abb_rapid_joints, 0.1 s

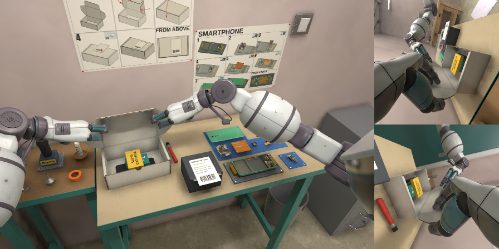R joints 82 28 -50 90 87 -52 -81, 840 57 156, 61 36 -71, -33 92 19, 43, tips 20 22 154, 30 78 155, 6 92 155. L joints 69 48 -25 83 107 -71 -107, 831 321 154, 62 -33 -71, 29 94 -18, 46, tips 20 -21 153, 30 -81 154, 6 -93 154. Torso joints 435. Base. Camera 123 214 712, 75 -25 -61, -31 -95 2
T_ROB_R: MoveAbsJ [82.1,28.0,-50.1,90.3,86.9,-51.5,-81.1], vmax, fine, tool0;
T_ROB_R: g_MoveTo 42.9;
T_ROB_R: Set_thumb [20.0,21.7,153.7];
T_ROB_R: Set_index [29.8,77.6,154.8];
T_ROB_R: Set_middle [6.2,92.4,154.8];
T_ROB_L: MoveAbsJ [69.3,48.0,-25.1,82.9,107.5,-71.2,-107.4], vmax, fine, tool0;
T_ROB_L: g_MoveTo 45.8;
T_ROB_L: Set_thumb [20.4,-20.7,153.1];
T_ROB_L: Set_index [29.9,-81.0,154.3];
T_ROB_L: Set_middle [5.6,-92.7,154.2];
Set_torso [435.1];
Set_base [0.0,0.0,0.0];

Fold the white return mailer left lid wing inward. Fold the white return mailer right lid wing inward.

T_ROB_R: MoveAbsJ [81.5,29.0,-51.3,94.4,79.7,-48.6,-72.1], vmax, fine, tool0;
T_ROB_R: g_MoveTo 38.9;
T_ROB_R: Set_thumb [21.1,22.8,153.6];
T_ROB_R: Set_index [29.8,71.6,154.8];
T_ROB_R: Set_middle [6.1,91.0,154.5];
T_ROB_L: MoveAbsJ [66.2,49.7,-24.2,87.9,105.6,-66.0,-103.0], vmax, fine, tool0;
T_ROB_L: g_MoveTo 43.0;
T_ROB_L: Set_thumb [21.2,-22.3,153.1];
T_ROB_L: Set_index [29.9,-77.0,154.3];
T_ROB_L: Set_middle [5.5,-93.4,154.2];
